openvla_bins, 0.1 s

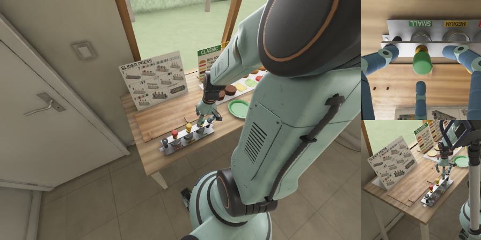R 124 -3 660, -2 57 82, -100 -4 0, 73, tips 0 -45 147, 39 22 147, -39 22 147. Base. Head -30 55. Camera 670, 0 -58 -82

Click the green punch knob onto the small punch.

128 122 120 128 128 128 132 128 128 128 128 128 128 128 128 128 128 128 128 128 128
